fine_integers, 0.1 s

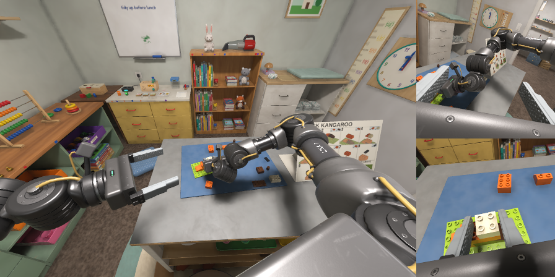R 584 -234 853, 84 -5 -54, -7 -100 0, 39. L 379 -21 1133, 14 -98 -13, -99 -15 7, 110. Base. Camera 129 -33 1408, 71 -30 -64, -39 -92 0
58436,-23401,85308,27322,-907,14842,3937,37948,-2118,113315,14458,-11617,11945,11000,0,0,0

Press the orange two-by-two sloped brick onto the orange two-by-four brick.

58453,-23504,86408,27328,-924,14834,4576,37913,-2116,113295,14456,-11619,11948,11000,-13,0,-1
